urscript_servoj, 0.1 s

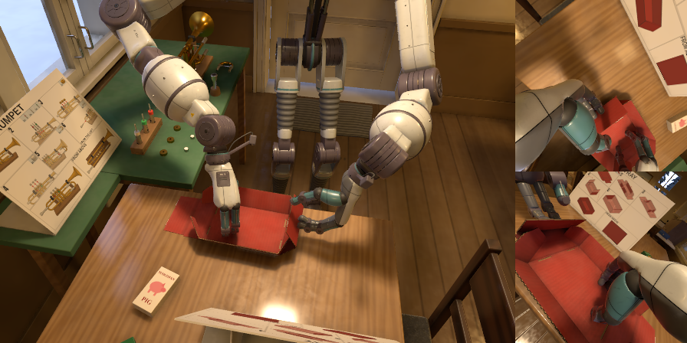R joints 55 60 -73 102 28 -44 57, 646 -314 762, 0 0 -100, 100 9 0, 50, tips 22 22 153, 30 93 155, 6 93 154. L joints 47 10 -37 80 54 -82 107, 694 -128 841, -18 -91 -36, -25 -31 92, 49, tips 21 -23 153, 30 -93 154, 6 -91 153. Torso joints 536. Camera 1324 -274 1591, -72 4 -69, 4 100 1
servoj([0.9546, 1.0386, -1.2660, 1.7760, 0.4849, -0.7751, 0.9927]) # right
rq_move(147) # right
set_thumb([0.022, 0.022, 0.153]) # right
set_index([0.030, 0.093, 0.155]) # right
set_middle([0.006, 0.093, 0.154]) # right
servoj([0.8258, 0.1814, -0.6498, 1.3947, 0.9412, -1.4323, 1.8737]) # left
rq_move(150) # left
set_thumb([0.021, -0.023, 0.153]) # left
set_index([0.030, -0.093, 0.154]) # left
set_middle([0.006, -0.091, 0.153]) # left
set_torso([0.536])

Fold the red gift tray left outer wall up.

servoj([0.9395, 1.0289, -1.2663, 1.7607, 0.4531, -0.7642, 1.0089]) # right
rq_move(139) # right
set_thumb([0.023, 0.021, 0.154]) # right
set_index([0.030, 0.096, 0.155]) # right
servoj([0.8136, 0.1478, -0.6280, 1.3499, 1.0063, -1.3935, 1.8205]) # left
rq_move(148) # left
set_thumb([0.022, -0.022, 0.153]) # left
set_middle([0.005, -0.094, 0.155]) # left
set_torso([0.535])
